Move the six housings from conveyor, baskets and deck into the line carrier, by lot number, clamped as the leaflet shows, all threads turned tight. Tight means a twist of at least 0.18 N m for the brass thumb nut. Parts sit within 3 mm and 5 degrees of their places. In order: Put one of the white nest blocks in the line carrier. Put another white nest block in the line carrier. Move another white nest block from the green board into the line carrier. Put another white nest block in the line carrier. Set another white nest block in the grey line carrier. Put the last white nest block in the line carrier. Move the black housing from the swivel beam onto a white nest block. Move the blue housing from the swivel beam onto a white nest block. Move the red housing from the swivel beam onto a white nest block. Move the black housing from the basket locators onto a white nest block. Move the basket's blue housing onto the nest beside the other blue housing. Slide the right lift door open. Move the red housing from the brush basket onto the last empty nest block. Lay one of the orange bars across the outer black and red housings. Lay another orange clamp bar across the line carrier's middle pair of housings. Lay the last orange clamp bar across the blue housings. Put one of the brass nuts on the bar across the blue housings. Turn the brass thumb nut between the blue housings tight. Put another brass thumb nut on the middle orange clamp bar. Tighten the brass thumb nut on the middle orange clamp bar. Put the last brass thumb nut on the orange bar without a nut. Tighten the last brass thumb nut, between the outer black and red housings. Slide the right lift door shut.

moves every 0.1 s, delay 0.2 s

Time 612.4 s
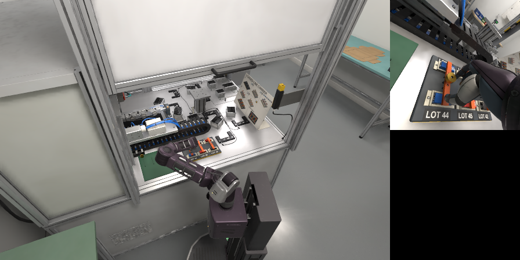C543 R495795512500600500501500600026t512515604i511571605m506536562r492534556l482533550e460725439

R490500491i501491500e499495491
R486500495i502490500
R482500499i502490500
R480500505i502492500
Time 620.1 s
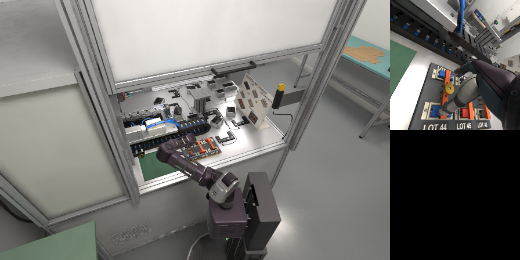C543 R491792518500600500501500600080t513490603i520586605m505586605r492534556l482533550e462720442

hold
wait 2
R501506499t500511502i500493501m500492501
R502511499t500518501i500488500m500487500
R502509499i500490500m500487500
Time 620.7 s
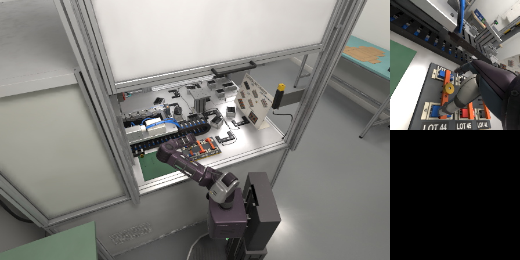C543 R491792518500600500501500600080t513490603i520587605m505590605r492534556l482533550e462721442

R501503499t500512500m500488500
Rt499512500i500493499m500488500
Rt499508500i500489500m500488500
Rt500506500i500489500m500493500
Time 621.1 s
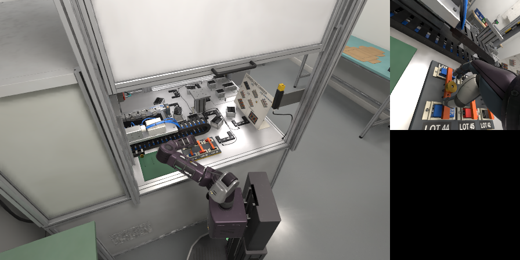C543 R491795518500600500501500600054t513508604i520575606m505574605r492534556l482533550e462723443

Rt500503500i500495500m500495500
Rt500499500i500499500m500499500e497506499
Rt500505499i500498499m500497499r500500499l501500499e492519496
Rt500499500i500499500m500499500r500501500l501500500e489531495
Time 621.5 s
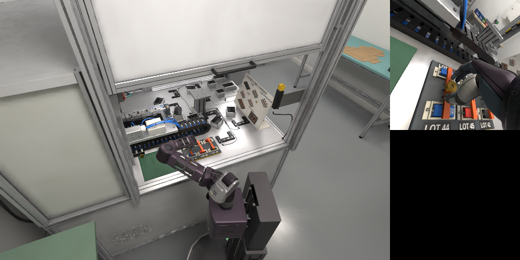C543 R491795518500600500501500600036t512516604i520565606m505564605r492534556l482533550e461724443

Rt501505500i500497500m500497500r500500499l500500499e489535494
Rt500498500i500501500m500501500r500500501l500500501e491536495
Rt500505500i500497500m500498500r500500499l500501500e495530498
Rt500498500i500499500m500501500r500500501l500500501
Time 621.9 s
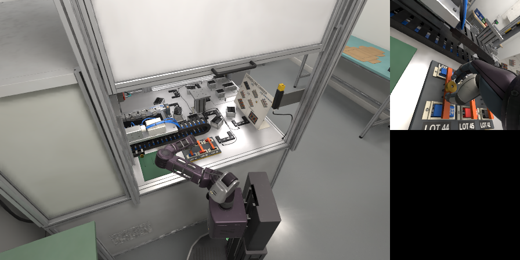C543 R491795518500600500501500600033t513517604i520563605m505562605r492534555l482533550e458733441

hold
R500499499500500500500
hold
hold
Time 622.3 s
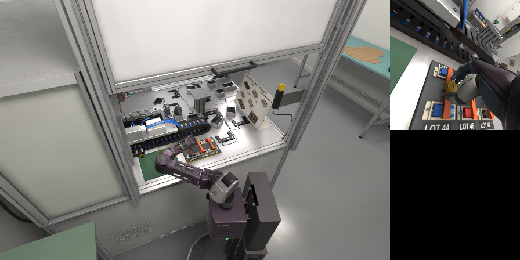C543 R491795518500600500501500600031t513518604i520562605m505562605r492534556l482533550e457741440

Rt500504500i500495500m500495500
hold
Rt500504500i500495500
Rt500504500i500495500m500495500
Ri500495500m500495500
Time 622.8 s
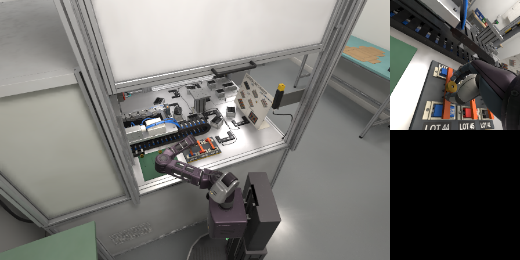C543 R491795518500600500501500600025t513520604i520557605m505558605r492534556l482533551e457741440

Rt500503500i501500500
Rt500499500i500498500m500499500
Rt501512497i499493498m500495498r500500498l500500498
Rt502522492i498487496m500490495l501500498
Rt502521493i498488496r500500497
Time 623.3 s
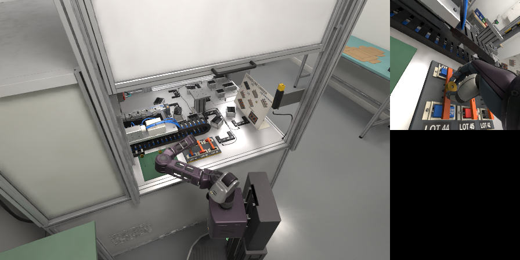C543 R491795518500600500501500600021t513521604i520556606m505556606r492534556l482533551e457741440

R501499499500502500500t502520493i498488496m499489495l501501498
R501499499500509500500t502520493r500500498
R501499498500515500500t502521493i498488496m499488496r500500498l501500498
R501499498500519500500t502522492m500489496r500500498l500500498
R501499499500520500500
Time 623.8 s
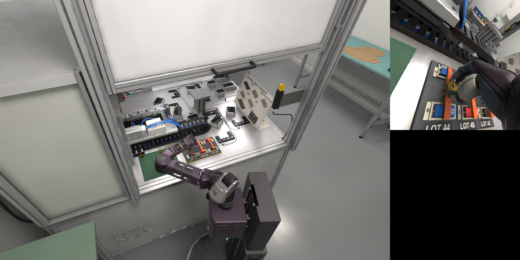C543 R491795518500600500509500600017t513524604i520554605m505554605r492534553l483533547e456740438

R500499499500520500500t503524491i498486495m500488495r500500498l500500498
R501499498500520500500t502519493i498488496m500490496r500500498
R501499499500520500500r500500498l500500498
R501499499500520500500t503519493r500501498
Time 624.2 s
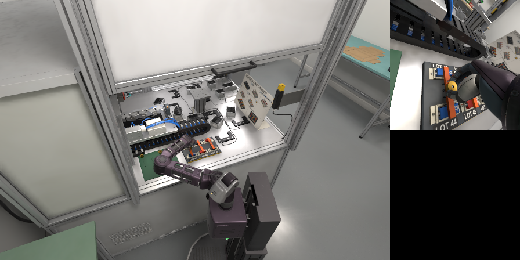C543 R491795518500600500532500595017t512524604i521554605m505554605r492534551l482533546e456740436

R500499498500520500500t503521493i497488496m500489496l500501499
R500499498500520500500t503519493m500490496
R501499498500520500500r500501499l500501499
R501499498500520500500
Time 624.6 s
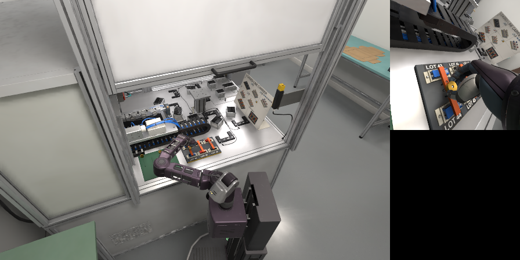C543 R491795518500600500560500580017t512524604i521554605m505555605r492534548l482534544e455745435

R501499498501520500500t504522492i498486495m500488495l500501499
R501499498501519500500t504525490i497485494m500486494r499501499
R501499498500512500500t505528488i497483494m499485493
hold
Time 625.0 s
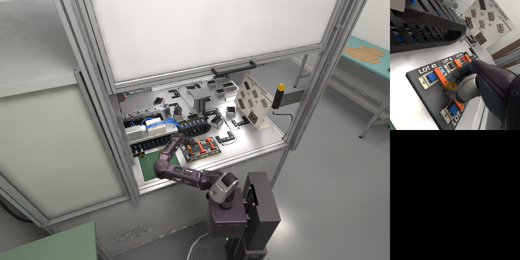C543 R491795518500600500577500563017t512525604i521554605m505554605r492535547l482535543e455750436

hold
hold
R501499499
hold
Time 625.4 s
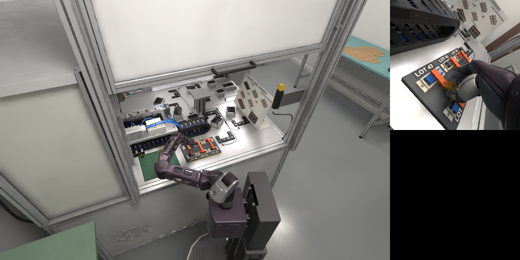C543 R491795518501600500584499555015t513525604i522553606m504553605r491536547l482535542e456752437

hold
Rt503520493i497488496m501491496
Rt501506499i499496499m500497499
Rt500499500i500501500m500501500
Rt500497500i500503500m499503500
Rt500495500i500506500m500506500
Rt500492500i500509499m501509500r500498502l500499501
Rt500494500i498507499m501506500r500498505l500498504
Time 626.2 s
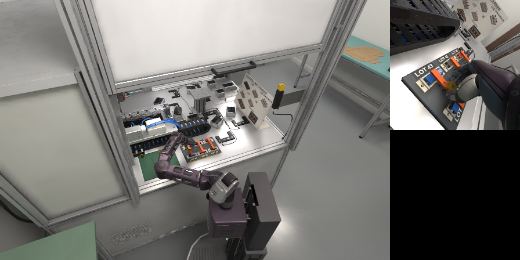C543 R491795517501600500584500555022t513522604i522557606m503556605r491536547l482535542e456752438

Rt500497500i498503500m501503500r500499504l500499503
R500499499500496500500m501500500r500500503l501499505
R500500499500480501500r500501503e498485495
R500500499500464501500i500499500l501499503
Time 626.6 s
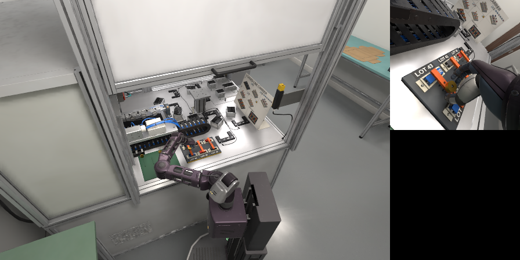C543 R491795518501600500583500556034t513516604i520563605m505562605r491534551l481534546e456751437

R501499498500456500500r500500503
R502499498501455499500l500500501e503469502
R502499499500455500500l500500501e505483511
R502499500500457500500
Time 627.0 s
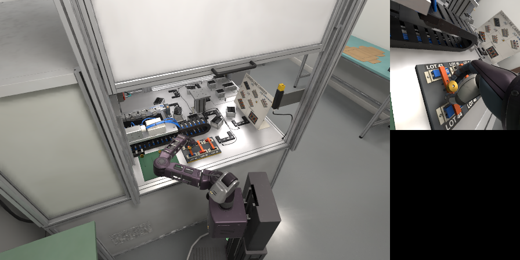C543 R491795517500600499541501591033t513516604i520562605m505562605r491534554l482533549e455739436

R501498501501471500500
hold
hold
hold
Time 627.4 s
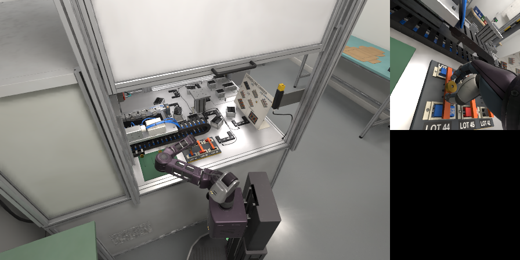C543 R491795518500600500501500600033t513516604i520562605m505562605r491534555l482533550e457738440

hold
Rt500504500i500495500m500495500
hold
Rt500504500i500494500
Rt500504500i500494500m500495500
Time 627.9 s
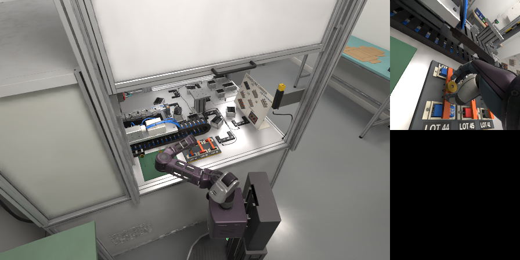C543 R491795518500600500501500600029t513518604i520560605m505560605r491534555l482533550e457738440

Ri500494500m500495500
Rt500504500i500494500
Rt500499500i500498500m500499500
Rt501511498i499494498m500495498l500500499
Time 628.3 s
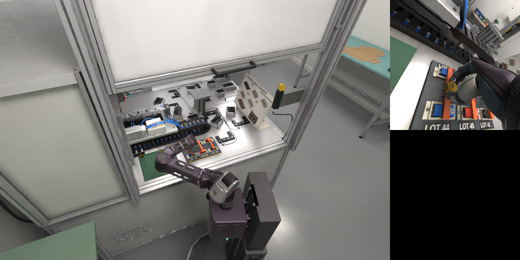C543 R491795518500600500501500600020t513521604i521554606m505555606r491534555l482533550e457738440

Rt502522492i498488495m500489495r500500498l501500498
Rt503530488i497484494m499485493
R500499499500501500500r500500498l501501498
R501499499500507500500t503528488i497484494m499484493r500500498l501500498
R501499499500515500500t503528488r500500498
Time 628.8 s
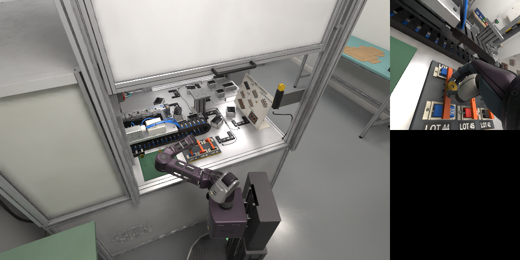C543 R491795518500600500501500600016t513524604i521553605m505554605r491534553l482533548e457738440

R501499499500519500500r500500498l500500498
R501499499500520500500t503525490i497485495m501487494r500500498l500500498
R501499499500520500500t504520493i497488496m501489495r500500498
R501499499500520500500r500500498l500500498
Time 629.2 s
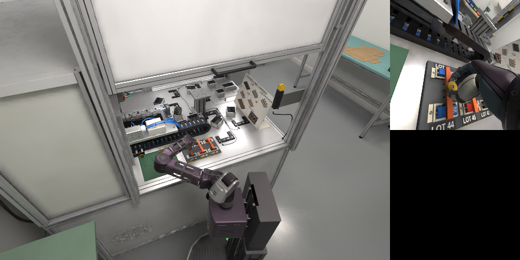C543 R491795518500600499525501597016t511524604i522552605m504554605r492534551l482533546e456737437

R501499499501520500500t506520493r500501498
R501499499501521500500l500501499
R501499498500521500500
R501500499500520500500
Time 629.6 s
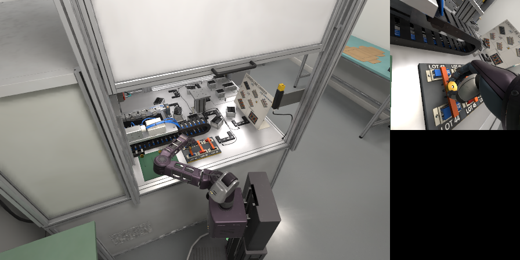C543 R491795518500600500550500586016t510524604i522552605m505554605r492535548l482533544e455740436

R501500499500520500500t507520493r500501499l500501499
R501499498500520500500t508522492i496488495m499487495
R501499498500520500500t508525490i496486494m499486494
R501499498500519500500t508528488i496484493m499485493r500501499e502509507
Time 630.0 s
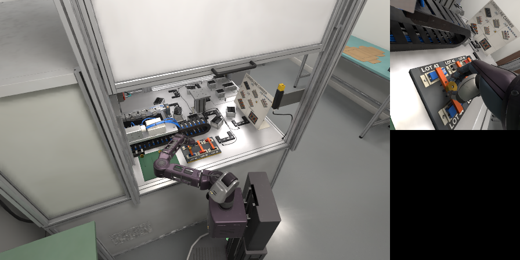C543 R491795518500600500572500569016t511524604i522552606m505554605r492536548l482535543e455747436

R501499498500513500500t508529487i496483493m500484492
hold
Rt509529487
hold
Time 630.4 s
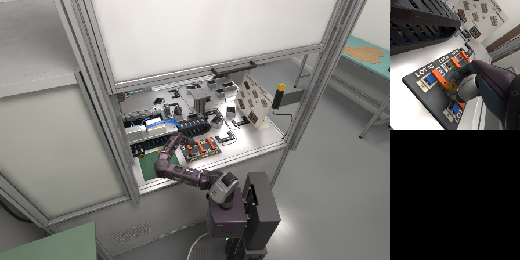C543 R491795518501600500583499555016t510525604i521552605m505554605r492536547l482535543e455749438

hold
R501499499500500500500
Rt510529487
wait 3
Rt511529486
hold
hold
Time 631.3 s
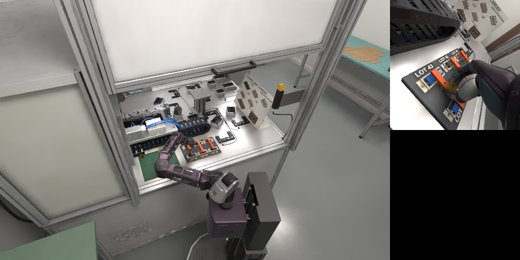C543 R491795518501600500583499555016t511524604i521552605m506554605r492536547l482535543e456750438

Rt508521492i497488496m499488495
Rt502506499i499496499m500497499
Rt500499500i500501500m500501500
Rt500497500i500503500m500504500
Rt501495500i500507500m500505500
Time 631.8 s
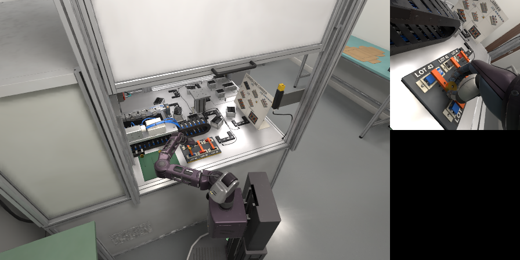C543 R491795518501600500583499555017t511523604i522552606m506555605r492536547l482535543e456750438

Rt501492500i500510499m500509499r500500503l501498502
Rt501494501i498508500m500505500r500498505l500499504
Rt501497500i498504500r500497505
R501499499500496500500t501500500m499499500r500498504l500500502
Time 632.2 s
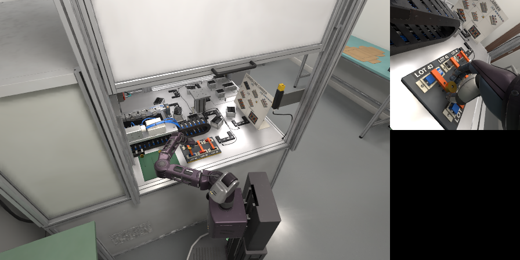C543 R491795518501600500584499555031t512517604i522561605m506562605r492536548l482534544e456750438

R500500499500480501500i500499500r500500503l500500503
R500500498500464502500t500501500i500499500r500500503
R501499498500456501500r500500502
R502498498500456500500l500500501e505465504
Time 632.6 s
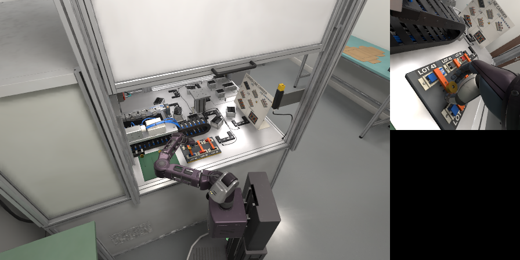C543 R491795518500600499572501569034t512516604i520563605m505562605r492534553l482533548e455748437

R502499498500456499500r500500501l501499501
R501500499501457499500
R501499500502471500500
R501498500501487500500
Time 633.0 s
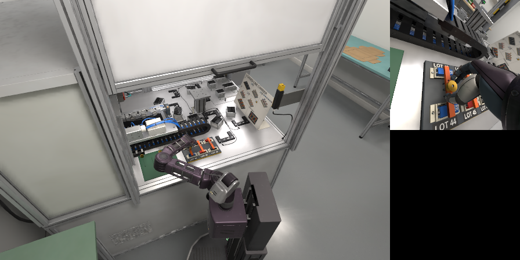C543 R491795517500600499520501598033t512516604i520562605m505562605r492534555l482533549e457735438

R500499499
hold
hold
hold
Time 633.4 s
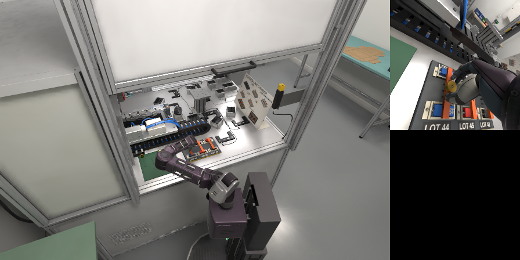C543 R491795518500600500501500600033t512516604i520562605m505562605r492534556l482532550e458735441

Rt500505500i500495500m500496500
hold
Ri500495500m500496500
Rt500504500i500494500m500496500
Rt500504500i500495500m500496500
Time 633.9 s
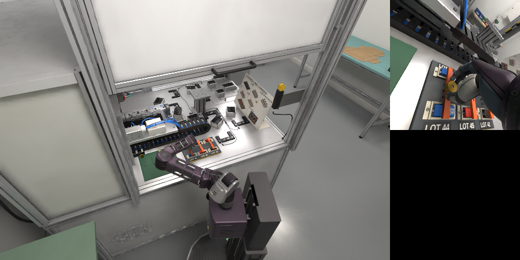C543 R491795518500600500501500600025t512520604i520558605m505559605r492534556l482532550e458735441

Ri500494500m500496500
Ri499497499m500499499
Rt501515495i498492497m500494497r500500498l500501499
Rt503526490i498487495m500489495l500500498
Rt504529487i498484494m500487494r500500497
R501499499500503500500i498484494m499486494l501500498
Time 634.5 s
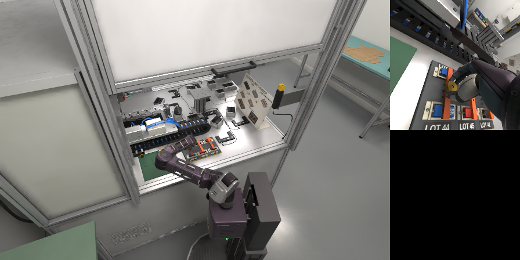C543 R491795518500600500501500600018t512524604i520554605m505555604r492534555l482533549e458735441

R501499499500511500500t503528488i497484494m499485494r500500498l501500498
R501499499500517500500r500500498
R501499499500520500500t503521492i497487496m500489496r500500498l500500498
R501499499500520500500t504519493i497489496m500490496r500500498l500500498
